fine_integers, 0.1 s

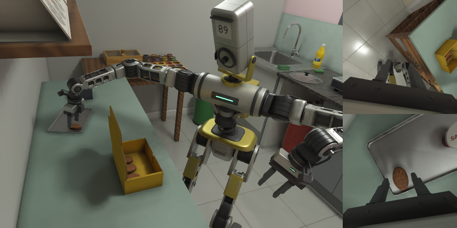R 343 -682 42, 6 -16 -98, -94 -34 0, 56. L 389 270 186, 13 -38 -92, -3 -93 38, 44. Base. Camera 1043 261 742, -76 -41 -49, -51 86 7
34301,-68180,4207,24853,-17357,2156,5619,38875,27017,18575,27482,-78,1923,4407,0,0,0

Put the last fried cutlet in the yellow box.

34352,-68345,2735,24910,-17277,2201,5619,38884,27038,18549,27481,-76,1919,4407,0,-1,-4
